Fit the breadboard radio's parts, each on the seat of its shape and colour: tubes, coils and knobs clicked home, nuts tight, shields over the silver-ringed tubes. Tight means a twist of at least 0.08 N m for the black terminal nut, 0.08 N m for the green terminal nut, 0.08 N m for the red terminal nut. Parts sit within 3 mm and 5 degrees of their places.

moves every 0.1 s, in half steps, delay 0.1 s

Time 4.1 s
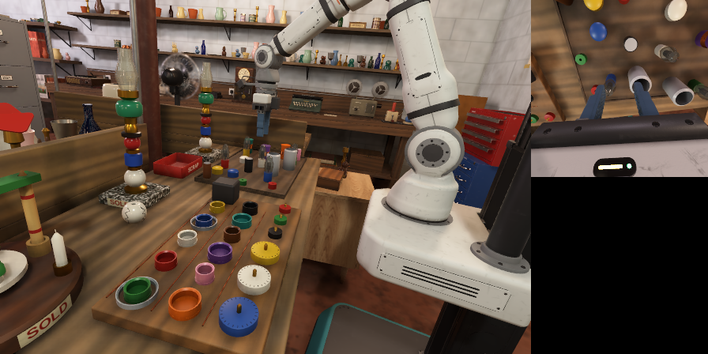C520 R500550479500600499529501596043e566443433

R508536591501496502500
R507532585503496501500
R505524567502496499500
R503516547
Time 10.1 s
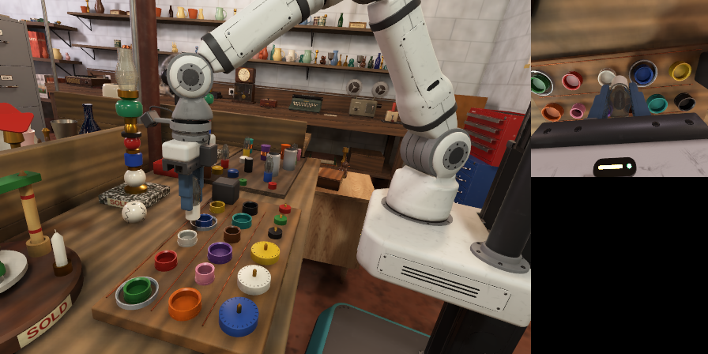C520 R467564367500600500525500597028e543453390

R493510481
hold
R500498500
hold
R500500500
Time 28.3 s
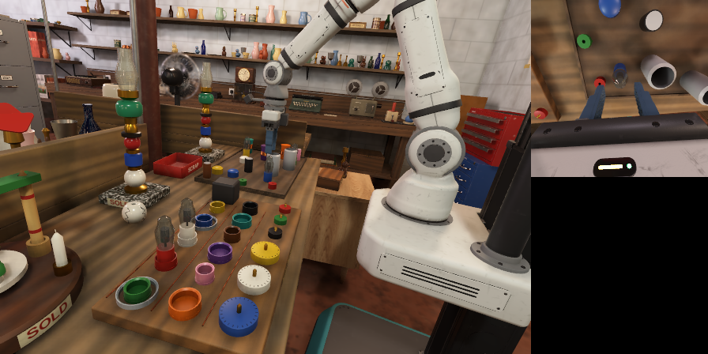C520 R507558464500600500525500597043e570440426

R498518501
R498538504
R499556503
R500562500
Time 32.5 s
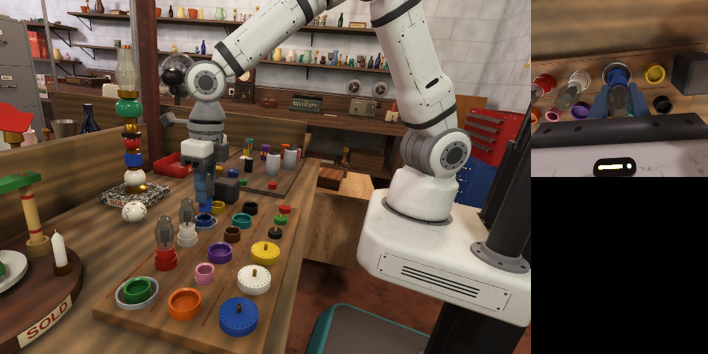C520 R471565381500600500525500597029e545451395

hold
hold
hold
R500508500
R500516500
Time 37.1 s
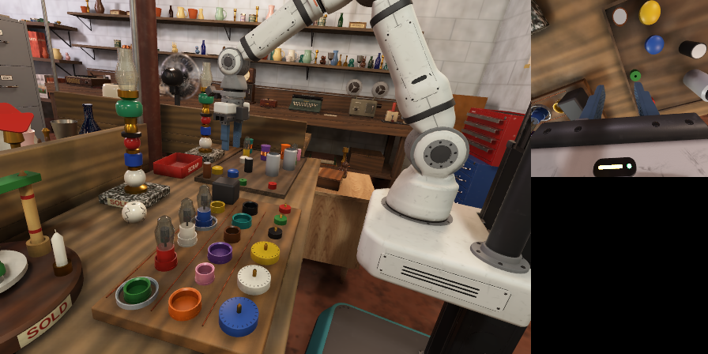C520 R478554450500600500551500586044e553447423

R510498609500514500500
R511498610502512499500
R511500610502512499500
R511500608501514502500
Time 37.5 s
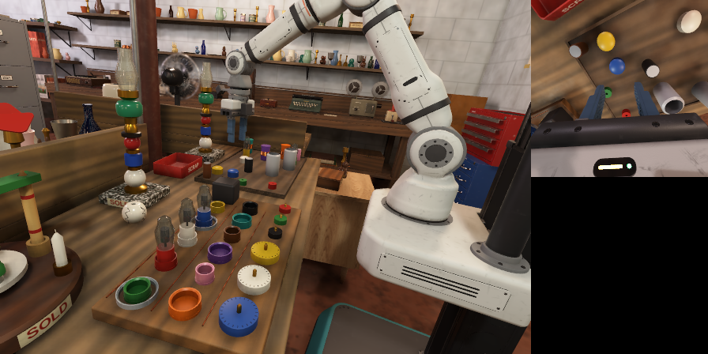C520 R480553474501600499559500581044e552450433

R510502609501514502500
R511502610502512499500
R511504610502512499500
R511504610500514500500
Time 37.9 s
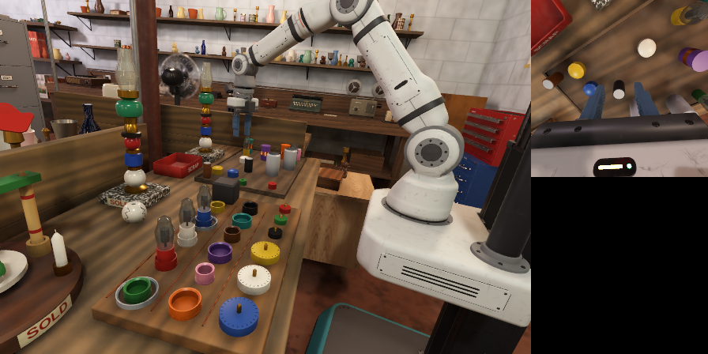C520 R482554497500600500567500575044e550456444

R511506610500514500500
R510510609503512501500
R509512600503512501500
R508512586500510500500
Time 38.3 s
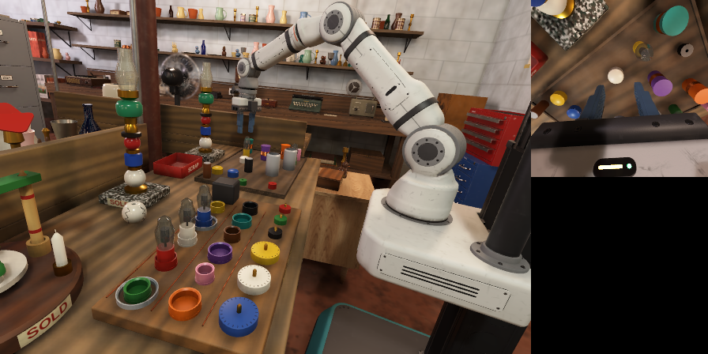C520 R484556520500600500574500568044e548465457

R507512566500508500500
R505510544
R503504521503504501500
hold
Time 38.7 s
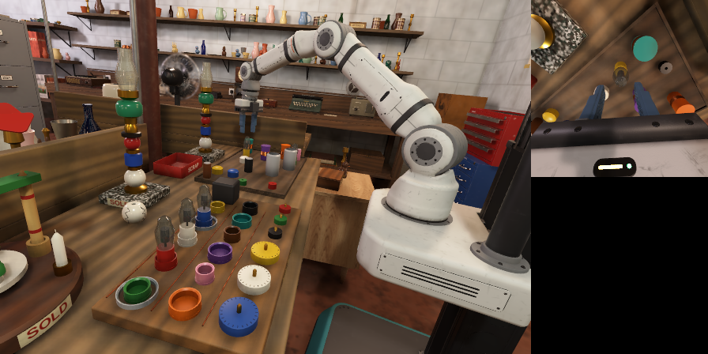C520 R486558533500600500577500564044e547474466

R499500498500500500500
hold
hold
R500512500
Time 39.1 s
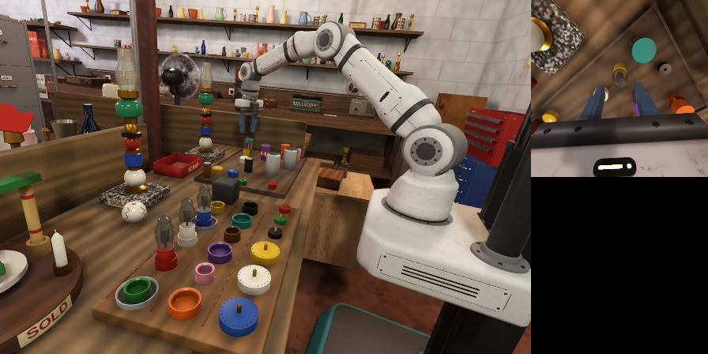C520 R486558533500600500577500564044e547475467

R501528502
R501550502
R500560500
R500560500
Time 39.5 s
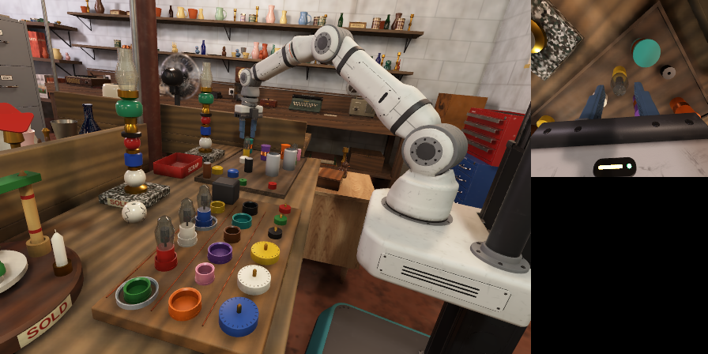C520 R486565533500600500577500564044e546476468

R500554500
R500540500
R500526500
R502514499
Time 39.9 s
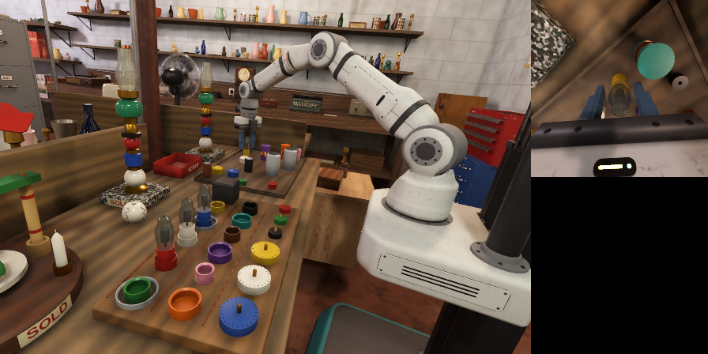C520 R486576533500600500577500564044e544481470

hold
hold
R500498500500500500460
R500498500500500500460
R500498500500500500460
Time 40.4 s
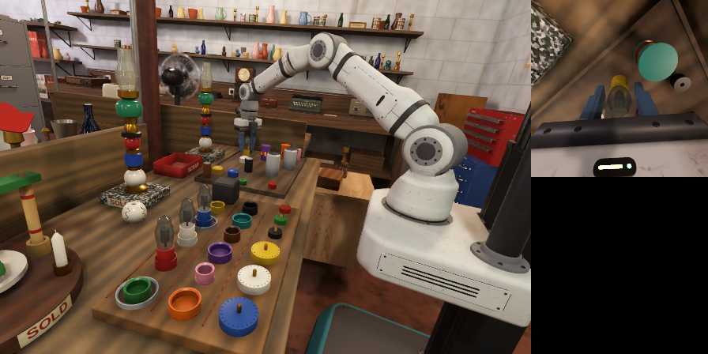C520 R486577533500600500577500564044e544481470

R500498500500500500460
R500500500
hold
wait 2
R499482498
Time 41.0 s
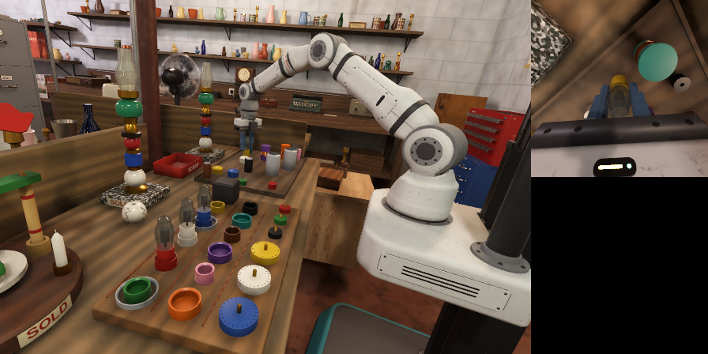C520 R486577533500600500577500564029e544481470

R500464493500498500500
R499452471500494500500
R497452445500492500500
R494456420500490500500
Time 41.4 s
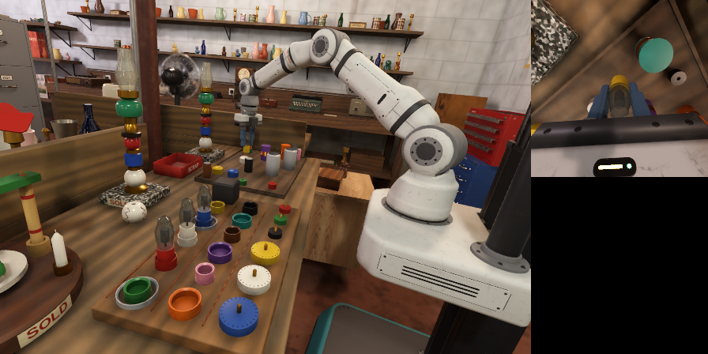C520 R486571531500600500576500565029e545477468

R493462404500488500500
R493470395500486500500
R493474392500486500500
R493478392499486498500
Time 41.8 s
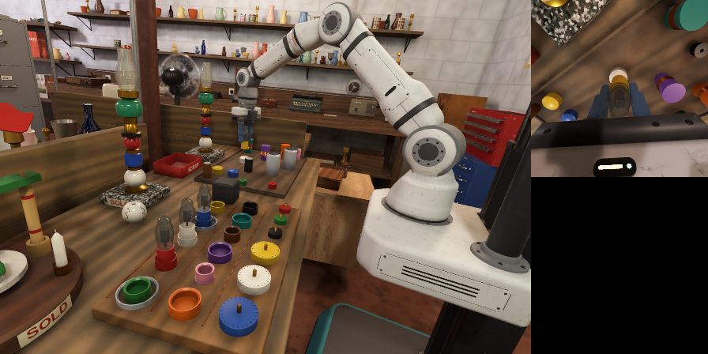C520 R484563512500600501570500571029e547464455

R493482392497486499500
R493484392498488501500
R493484392500488500500
R492484390500486500500
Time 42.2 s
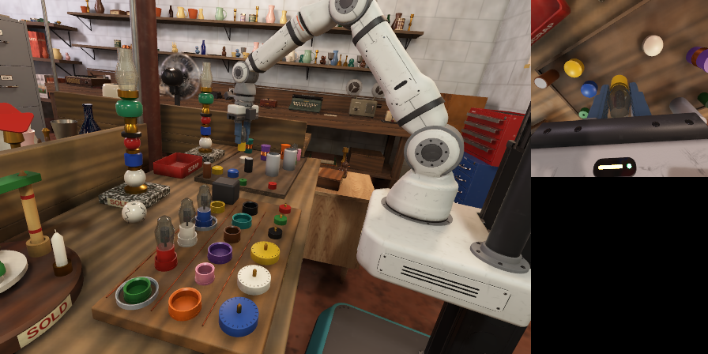C520 R482559489500600500563500578029e550455442

R490486391498486501500
R493488392497486499500
R493488392499488498500
R491488393500488500500
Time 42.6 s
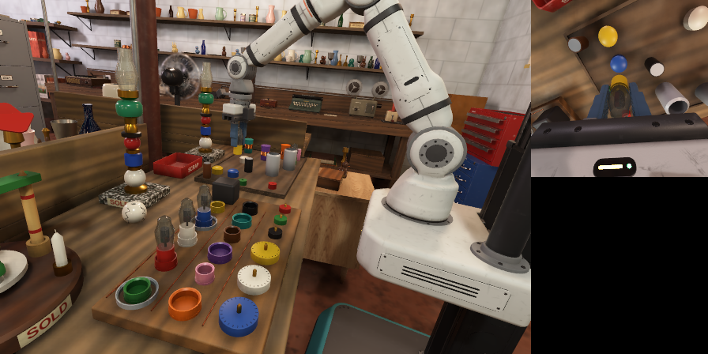C520 R481556465500600500555500584029e553449431

R491486393500486500500
R493486392498486501500
R492486390497486499500
R493486392499488498500
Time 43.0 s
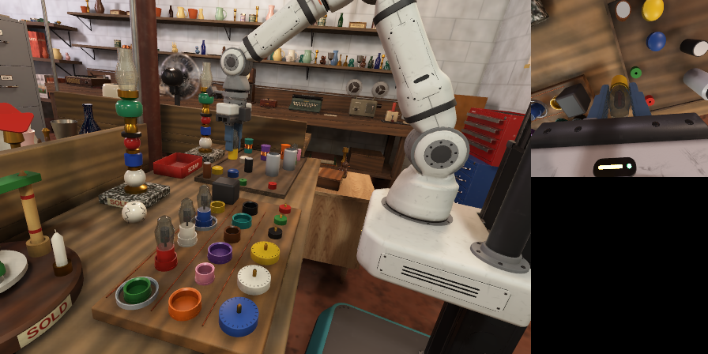C520 R479553442500600501546500589029e555445420

R491488393500488500500
R491490393498486501500
R491494393498486501500
R491510400500488500500
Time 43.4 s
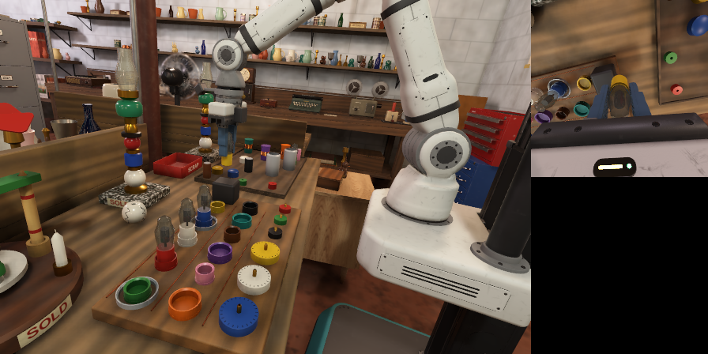C520 R477551419500600500537500593029e557443411

R494528413500488500500
R494550436497490499500
R497562460497490499500
R498558480500492500500
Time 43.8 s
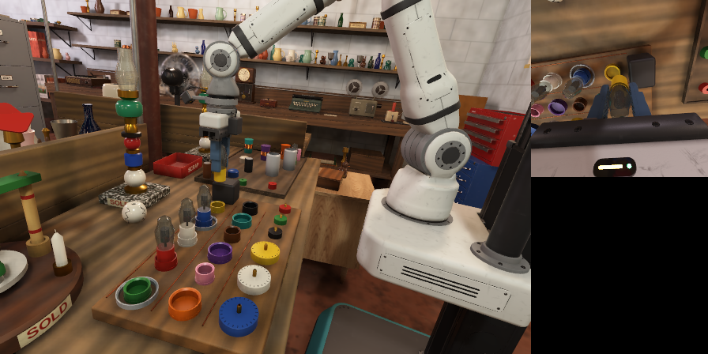C520 R476556401500600500529500596029e553445404

R499542491
R501520497500498500500
hold
hold
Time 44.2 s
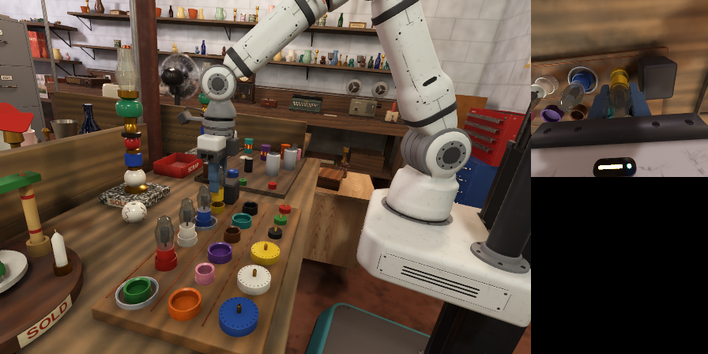C520 R475566398501600500525500597029e548448403

hold
hold
R500508500
R498518501
R498520501
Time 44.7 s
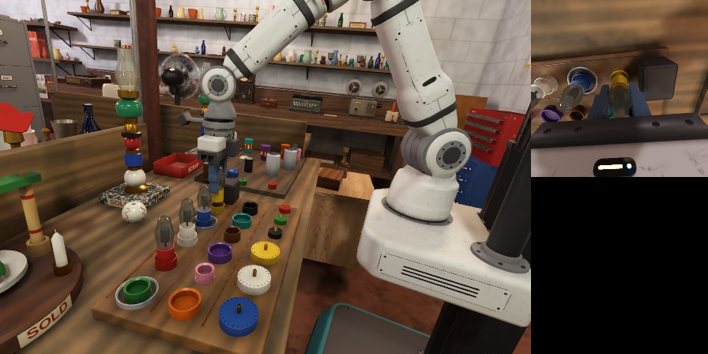C520 R475567398501600500525500597029e548449403

R501516502
R503516501499500503500
R500520500
R500524500
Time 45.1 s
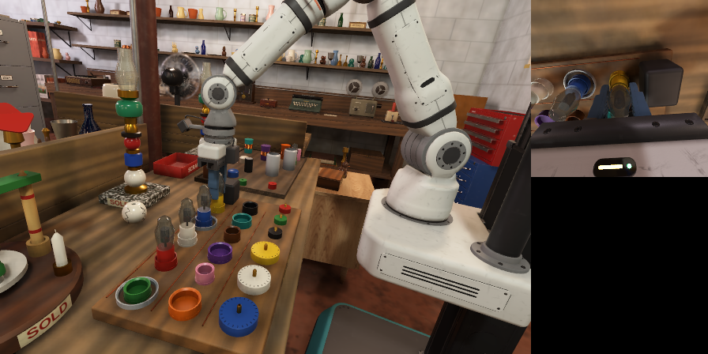C520 R475571398500600500525500597029e546450403

R500522500
R500528500
R500532500
hold
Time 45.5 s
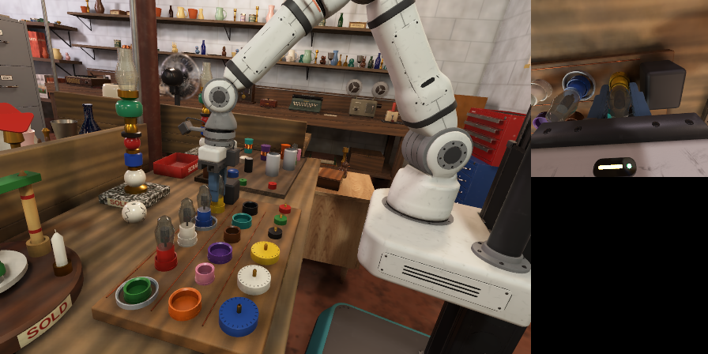C520 R475572398499600500525500597029e545450403

R500530500501500497500
R500520500
R500508500
R500500500
R500496500
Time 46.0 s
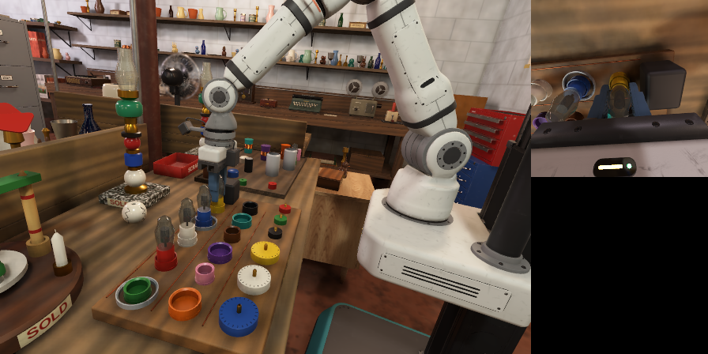C520 R475572398499600500525500597029e545450403

R500494500
hold
hold
R500494500500500500511
hold
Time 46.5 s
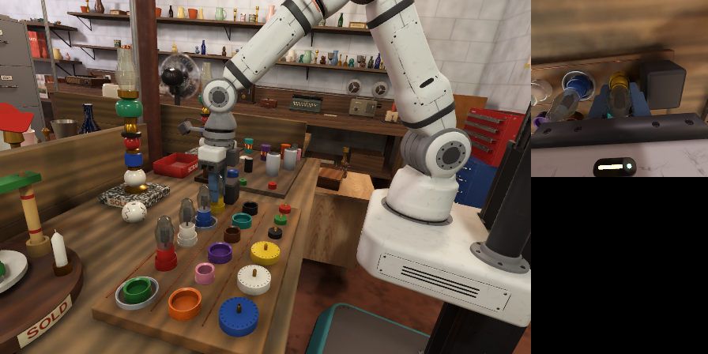C520 R475572398499600500525500597029e545450403

hold
hold
R500492500
R500472500
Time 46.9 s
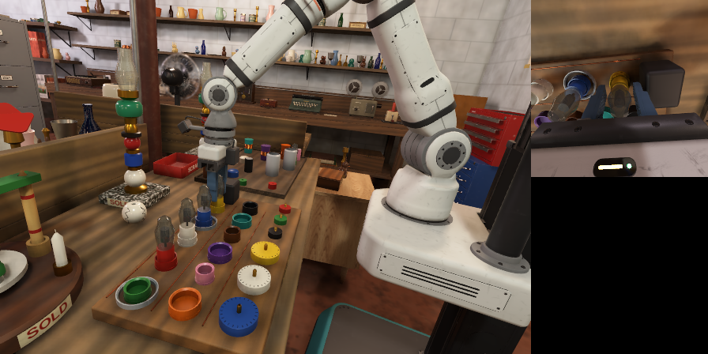C520 R475571398499600500525500597040e545450403

R500450500
R503434501
R503438505
R506456513501498497500
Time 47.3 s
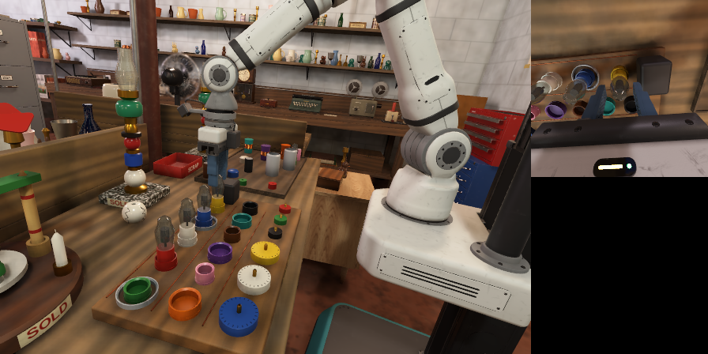C520 R475560398499600500525500597040e550447403

R517476532501494497503
R529488555500488500500
R540492578498486501500
R546496591500484500500
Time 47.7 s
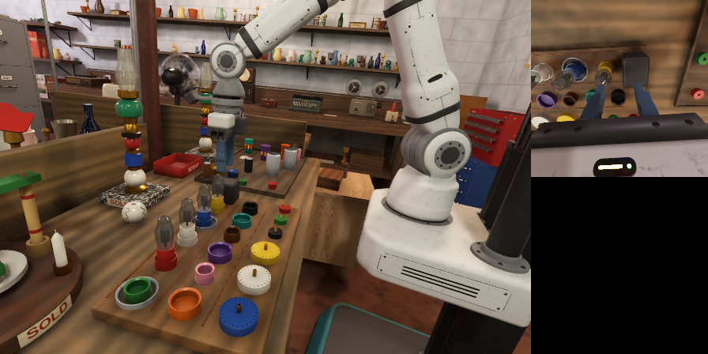C520 R480555407500600500519500598043e556444406

R548496599500482500500
R551496600500480500500
R551498600502480499500
R551498600502482499500
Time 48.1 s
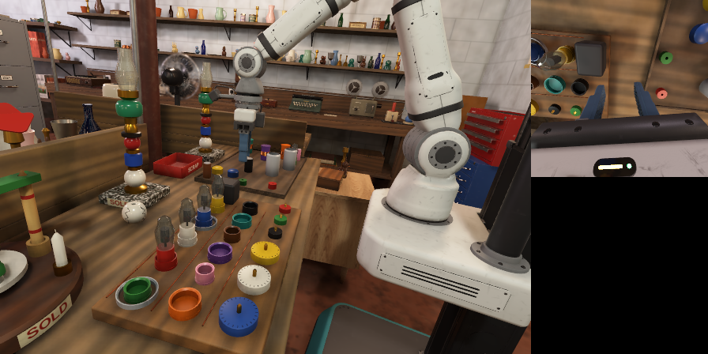C520 R490554428500600499506501600043e564440413

R551498600502482499500
R549498601500482500500
R549498601500482500500
R549498601503482501500
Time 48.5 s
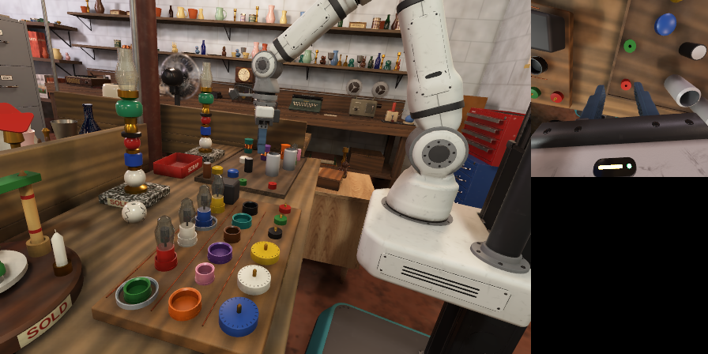C520 R501554449500600499493501600043e569439420

R549500601503480501500
R548500599502480499500
R549500601502482499500
R549502601502482499500
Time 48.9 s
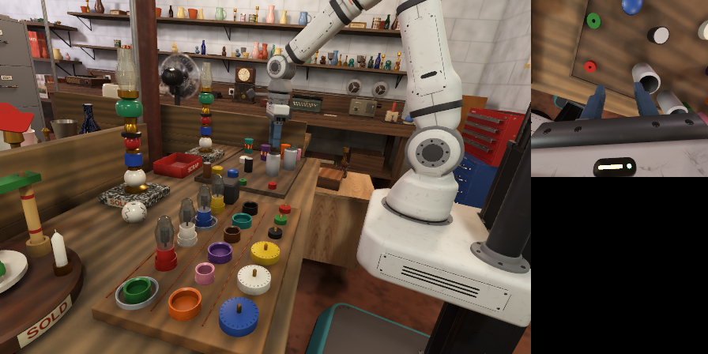C520 R511553471500600499479500598043e573439426

R549502601500482500500
R548504602500482500500
R549506601502480499500
R549508601502480499500
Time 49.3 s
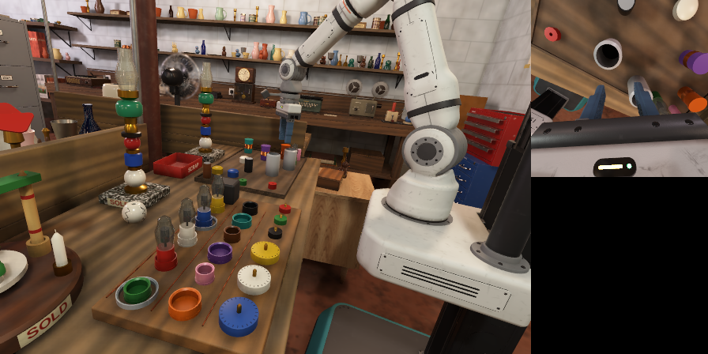C520 R522554492500600499466501594043e574441436

R546510596502482499500
R542512589502484499500
R535512573501488502500
R525512553501490502500
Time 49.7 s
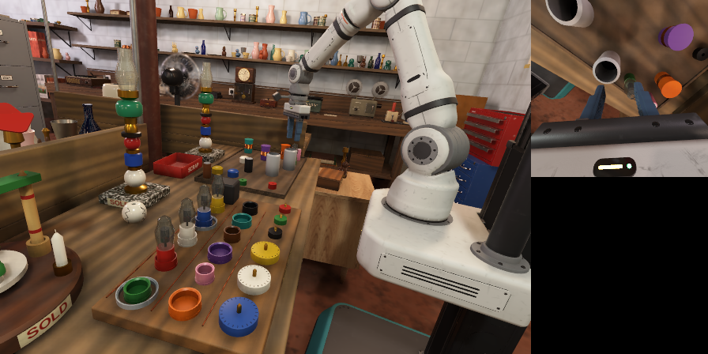C520 R532556512500600500454500589043e575445446

R516508530
hold
hold
hold
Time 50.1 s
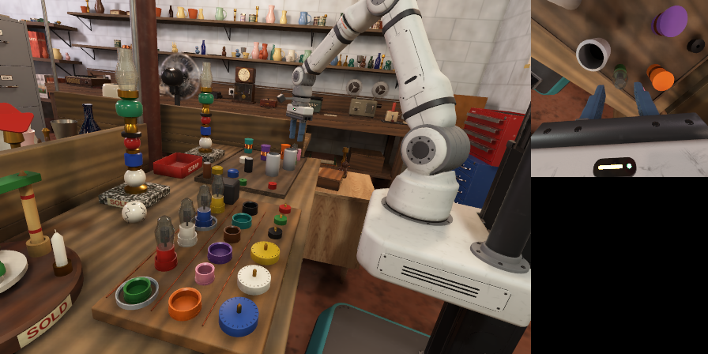C520 R534558517499600500451500587043e575447451

hold
R499512503
R499528503
R499548503
